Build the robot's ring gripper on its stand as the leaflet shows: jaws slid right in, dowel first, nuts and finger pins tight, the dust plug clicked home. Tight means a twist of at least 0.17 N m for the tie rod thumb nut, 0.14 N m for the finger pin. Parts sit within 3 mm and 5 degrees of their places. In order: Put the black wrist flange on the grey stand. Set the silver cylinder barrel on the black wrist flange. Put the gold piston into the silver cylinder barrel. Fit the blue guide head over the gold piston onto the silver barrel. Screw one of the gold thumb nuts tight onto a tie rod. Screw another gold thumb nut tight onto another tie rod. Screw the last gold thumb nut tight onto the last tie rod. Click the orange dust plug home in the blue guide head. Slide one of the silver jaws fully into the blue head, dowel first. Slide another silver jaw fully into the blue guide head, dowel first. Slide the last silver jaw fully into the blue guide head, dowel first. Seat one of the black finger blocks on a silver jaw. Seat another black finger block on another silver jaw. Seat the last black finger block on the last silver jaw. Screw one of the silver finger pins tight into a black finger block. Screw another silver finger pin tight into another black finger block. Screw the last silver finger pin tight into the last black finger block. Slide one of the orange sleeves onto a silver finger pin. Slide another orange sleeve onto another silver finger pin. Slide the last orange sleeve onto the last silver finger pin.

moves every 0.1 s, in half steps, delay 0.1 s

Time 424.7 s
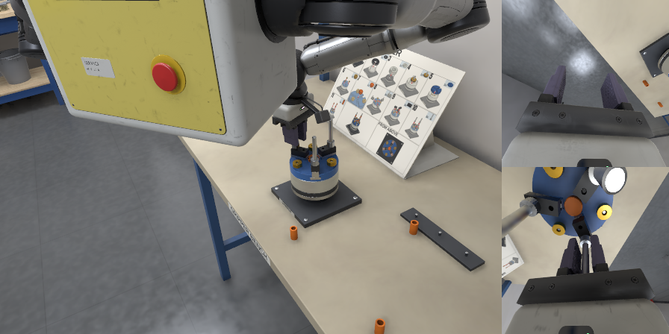C535 R516635461500600500431500428019e587558434 L453622492500600500588500453059e372564490

hold
hold
hold
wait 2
R500500500500542500500
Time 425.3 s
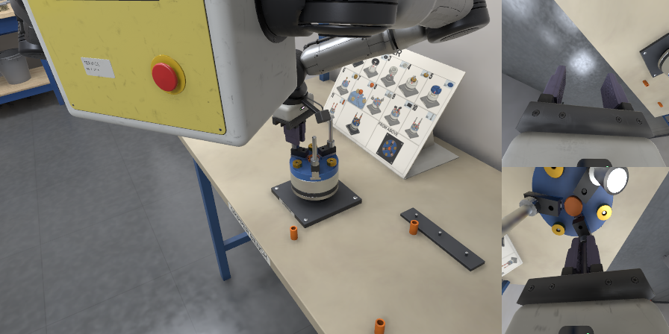C535 R516635461500600500430500428009e587558434 L453622492500600500588500453059e372564490

R500500500500586500500
R500500500500608500500
R500500500500610500500
R500500500500612500500
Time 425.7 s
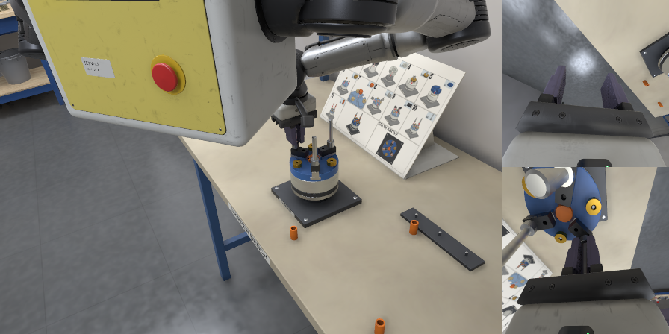C535 R516635461500600500405500469009e587563431 L453622492500600500588500453059e372564490

R500500500500612500500
R500500500500610500500
R500500500500610500500
R500500500500610500500
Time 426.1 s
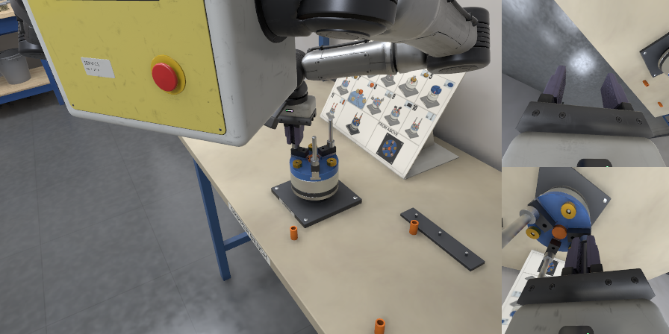C535 R516635461500600500412500547009e587571425 L453622492500600500588500453059e372564490

R500500500500610500500
R500502500500610500500
R500502500499610498500
R500502500500612500500
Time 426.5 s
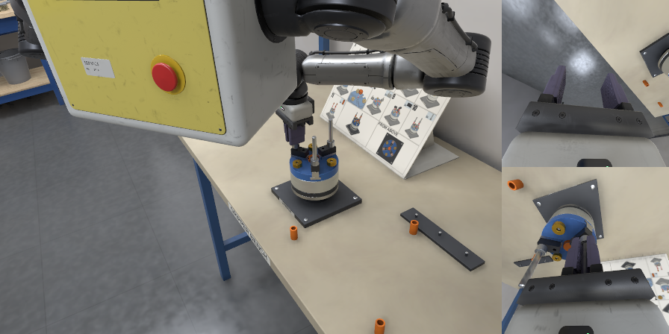C535 R516635461500600500471500596009e586580419 L453622492500600500588500453059e372564490

R500502500500610500500
R502502499500610500500
R500502500500610500500
R499502498500610500500
